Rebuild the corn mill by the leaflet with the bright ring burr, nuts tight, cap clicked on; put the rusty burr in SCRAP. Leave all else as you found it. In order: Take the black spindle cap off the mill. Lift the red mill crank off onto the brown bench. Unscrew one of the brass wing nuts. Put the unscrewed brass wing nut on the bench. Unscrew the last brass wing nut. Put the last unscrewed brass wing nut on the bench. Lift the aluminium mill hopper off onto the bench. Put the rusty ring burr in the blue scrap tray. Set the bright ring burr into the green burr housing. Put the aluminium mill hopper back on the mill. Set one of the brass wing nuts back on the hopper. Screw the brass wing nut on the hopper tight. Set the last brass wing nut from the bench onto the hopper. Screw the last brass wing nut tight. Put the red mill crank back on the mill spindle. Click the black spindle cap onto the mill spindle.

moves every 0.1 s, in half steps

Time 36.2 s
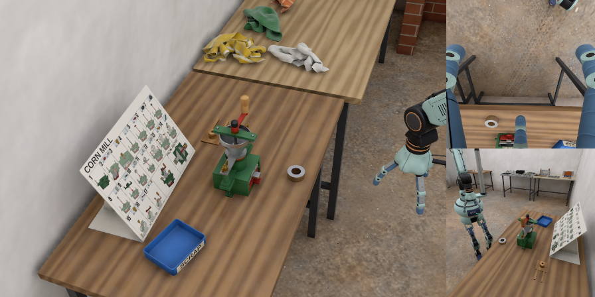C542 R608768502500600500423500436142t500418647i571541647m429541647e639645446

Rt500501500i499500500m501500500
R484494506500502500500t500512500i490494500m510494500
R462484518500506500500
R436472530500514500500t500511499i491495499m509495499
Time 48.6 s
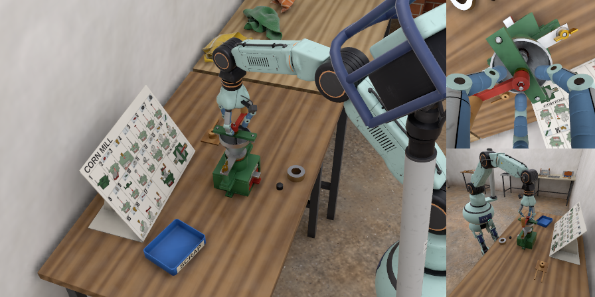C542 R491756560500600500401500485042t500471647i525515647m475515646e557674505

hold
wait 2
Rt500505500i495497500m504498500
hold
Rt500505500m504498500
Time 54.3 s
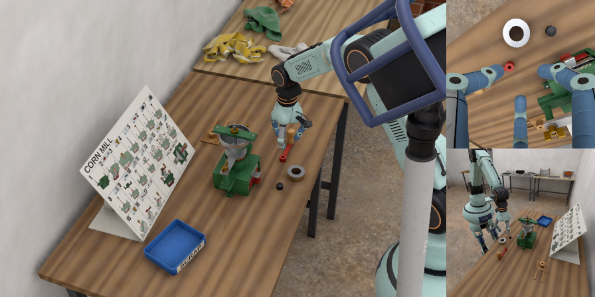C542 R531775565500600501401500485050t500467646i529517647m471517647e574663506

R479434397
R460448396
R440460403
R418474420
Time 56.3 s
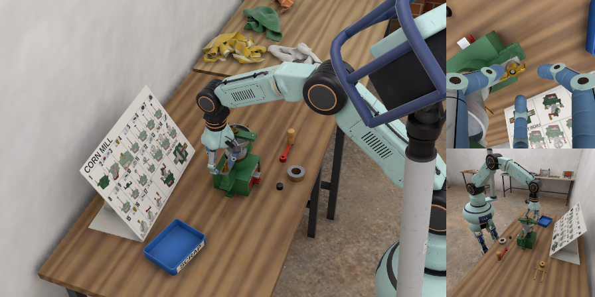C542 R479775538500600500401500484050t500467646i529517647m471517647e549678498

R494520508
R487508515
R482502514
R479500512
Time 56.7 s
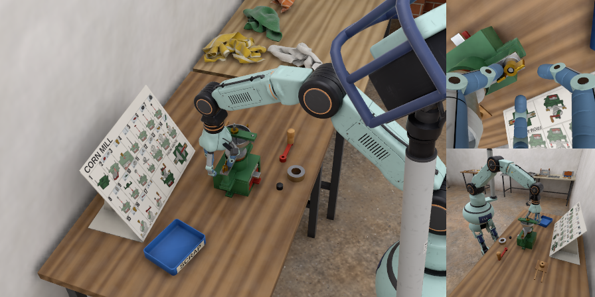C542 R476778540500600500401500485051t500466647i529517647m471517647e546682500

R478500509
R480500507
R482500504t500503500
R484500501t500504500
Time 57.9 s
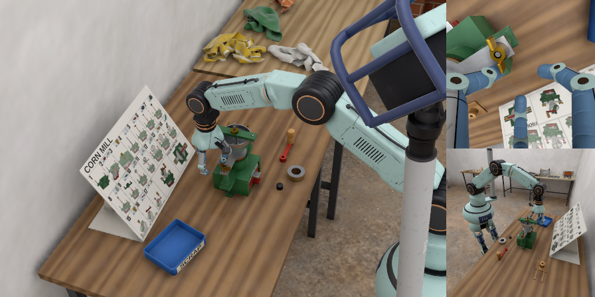C542 R471778541500600500401500484050t500468647i529517647m471517647e543687501

R490498460t500502499
R508498449
R532498459t500500499
R553500482t500498501
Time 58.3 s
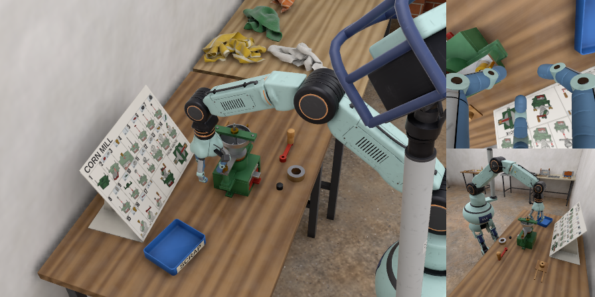C542 R472777533500600501401500484047t500471645i529517647m471517647e544681496

R550500517
R530500547t500495502
R497500555t500495502
R464500546t500495501
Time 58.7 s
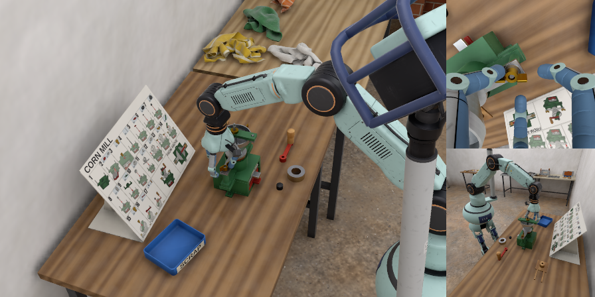C542 R478777539500600500401500485050t500467647i529517647m471517647e548680499

R448500514
R448500479
R473500455t500503499
R504500444t500505499
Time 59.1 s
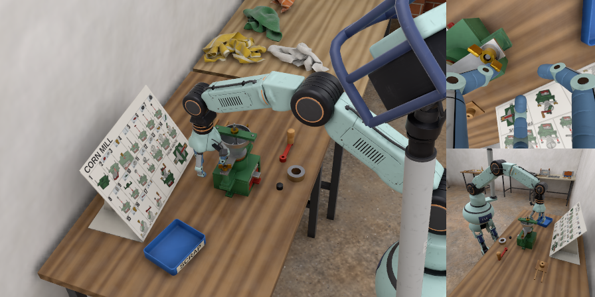C542 R469777538500600500401501484053t500463647i529517647m471517647e542686499

R535498456t500505499
R556500484
R549500521
R530500550t500497501
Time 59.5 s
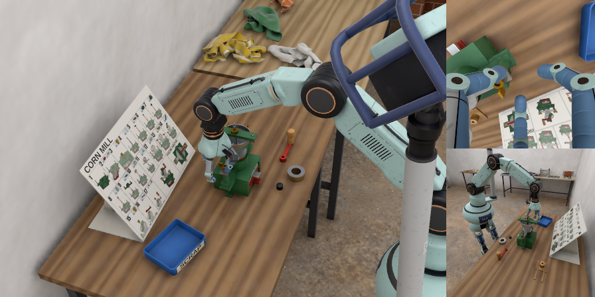C542 R477777534500600500401500484048t500470646i529517647m471517647e548677497

R495500554t500496501
R462500542
R448500509t500499500
R451500476
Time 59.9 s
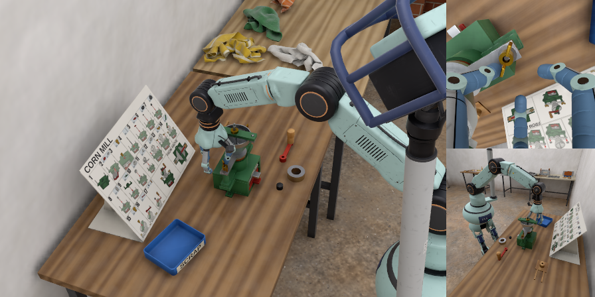C542 R472777542501600500401501485052t500464647i529517647m471517647e544685501

R474498454
R509500444t500504500
R537500460t500504500
R556500489t500501500
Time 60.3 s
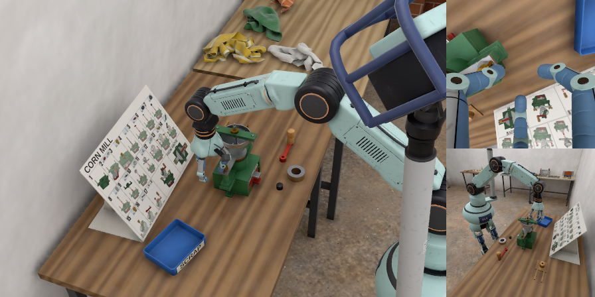C542 R472777533500600501401500484049t500469646i529517647m471517647e545681496

R549500524
R528500550t500497500
R491500553t500496501
R459500539
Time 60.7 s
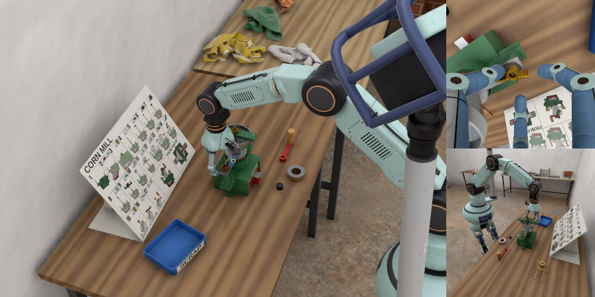C542 R478776540500600500401500485050t500467647i529517647m471517647e547680500

R448500506t500499500
R453500473
R478498452t500503499
R511500444t500505499
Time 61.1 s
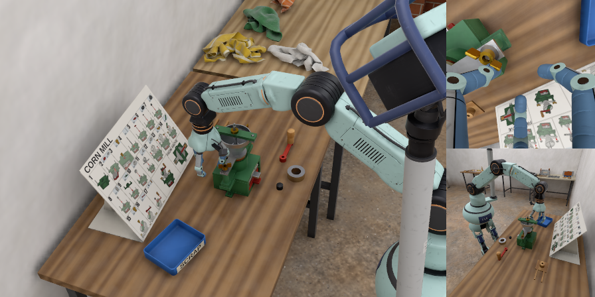C542 R469777537500600500401500484052t500464647i529517647m471517647e543685498

R540500462
R558500493t500501500
R545500526t500498500
R522500551t500497501
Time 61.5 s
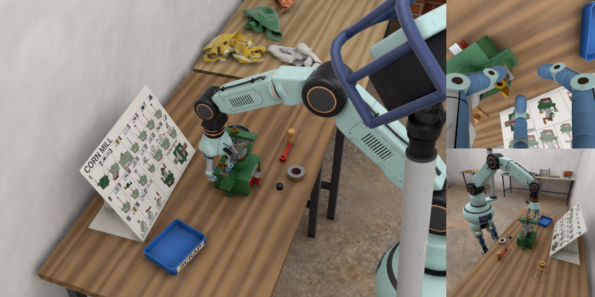C542 R478776534500600500401500484048t500471646i529517647m471517647e548677497

R492500548t500496501
R469500535t500497501
R464500516t500499500
R470500500
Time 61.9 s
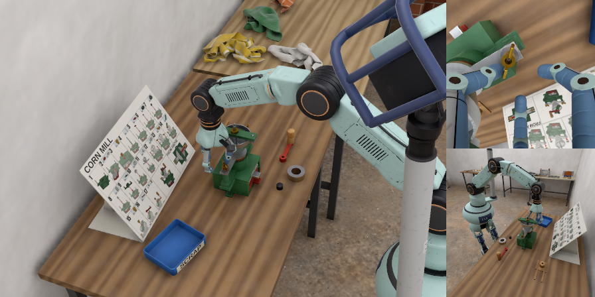C542 R474776542500600500401500485051t500466647i529517647m471517647e545684501

R480500493t500501500
R489500492
R508500499
R531500505
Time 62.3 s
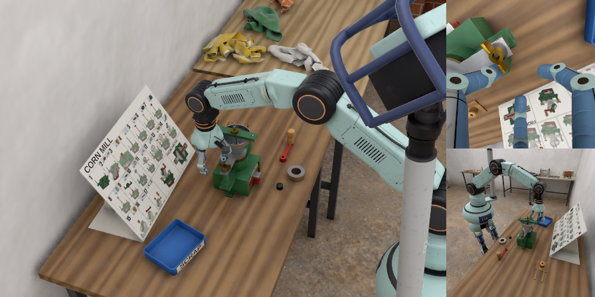C542 R471776541500600500401500484050t500467647i529517647m471517647e544685500

R550500497
R559502481
R543502479
R520500490
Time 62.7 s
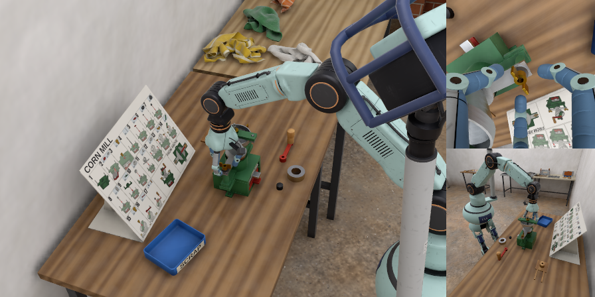C542 R482776539500600500401500484050t500467647i529517647m471517647e550676499

hold
hold
Rt500503500i498498500m503498500
Rt500506500i496497500m505497500
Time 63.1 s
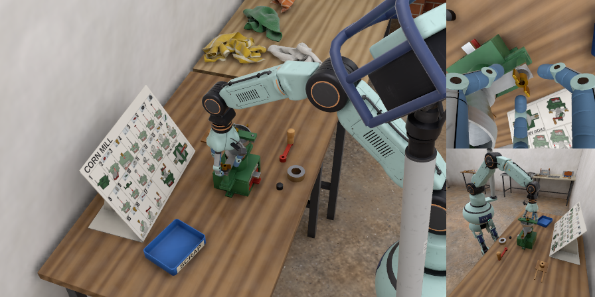C542 R482776538500600500401500484050t500467647i529517647m471517647e551676498

Ri496497500
Rt500506500i496497500m505497500
Rt500506500i495497500m505497500
Rt500506500m505497500
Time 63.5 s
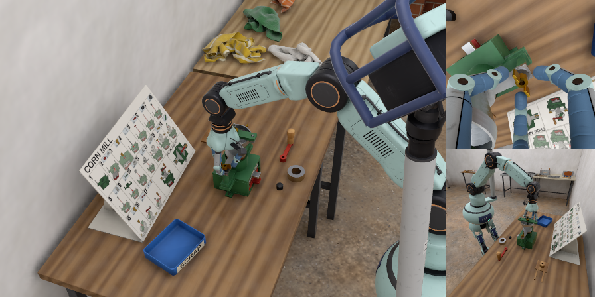C542 R482776538500600500401500484036t500475647i523513647m477513647e551676498

Rt500506500i495498500m505497500
Rt500506500i495498500m505497500
Rt500506500i495498500m505497500
Rt500506500i495497500m505497500
